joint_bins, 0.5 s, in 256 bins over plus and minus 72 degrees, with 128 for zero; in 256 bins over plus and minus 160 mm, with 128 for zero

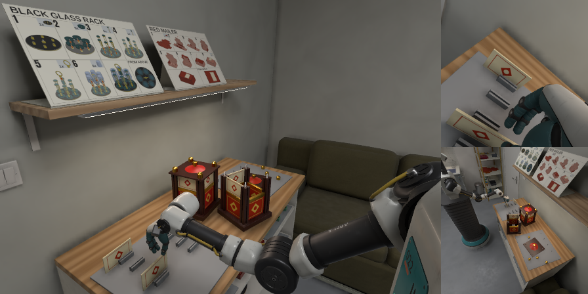R joints 41 -1 60 -3 -64 4, 659 -226 116, 0 0 -100, 100 -5 0, 16, tips 15 31 125, 24 62 125, 6 62 125, -10 40 66, -21 39 60. Torso joints 443. Base. Camera 168 286 724, 43 -84 -33, -89 -45 0

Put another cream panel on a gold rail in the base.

131 126 119 127 134 127 43 128 128 128 128 128 128 128 128 128 128 128 128 128 128 128 128 128 128 128
